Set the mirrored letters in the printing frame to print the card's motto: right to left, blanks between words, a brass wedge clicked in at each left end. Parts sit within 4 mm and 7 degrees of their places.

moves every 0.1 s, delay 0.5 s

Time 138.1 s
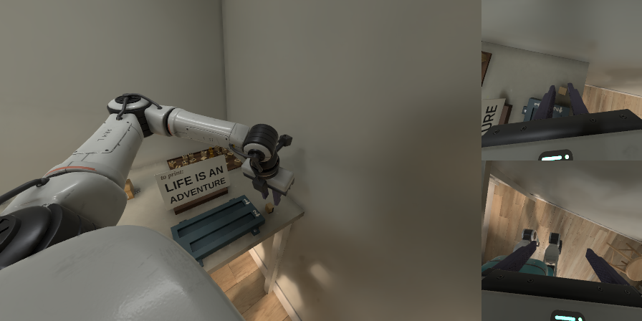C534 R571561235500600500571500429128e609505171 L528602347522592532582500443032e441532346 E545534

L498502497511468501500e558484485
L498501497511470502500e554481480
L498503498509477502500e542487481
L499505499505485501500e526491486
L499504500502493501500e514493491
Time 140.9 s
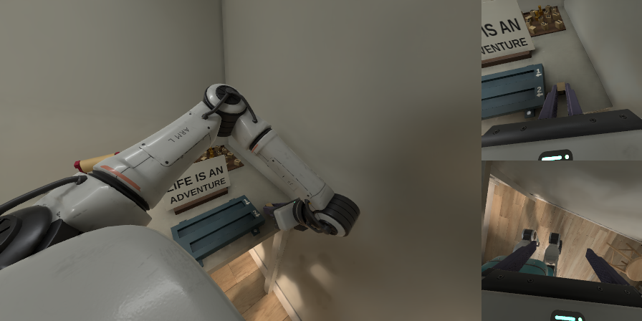C534 R571562235500600500571500429128e609505171 L527612346469571563590500544019e493526338 E545534

L498499497477482482500
L499501497479482481500
L499503498480482480500
L500503500482482478500e445513504
L500502500484482477500
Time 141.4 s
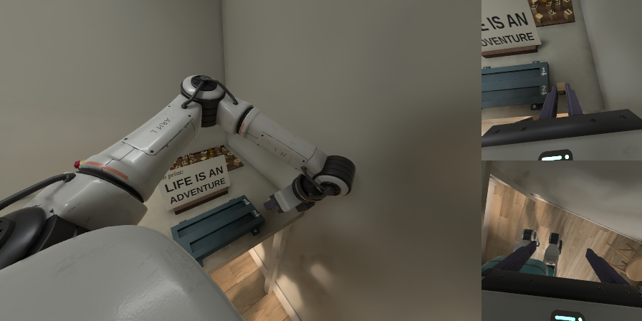C534 R571562235500600500571500429128e609505171 L526605344471586541581500558019e483522341 E545534

L501502500485482475500
L502503502486482474500
L503503503489482474500
L504503503491482473500
L505502503493483472500
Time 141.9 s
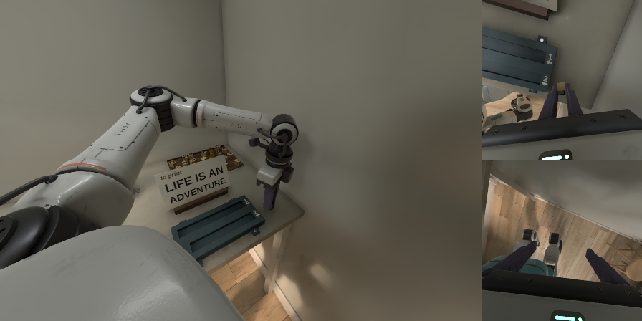C534 R571562235500600500571500429128e609505171 L526606344498600502559500581019e453528347 E545534

L505503503494484474500
L503511502497489484500
L501518501499496494500
L501514500
hold
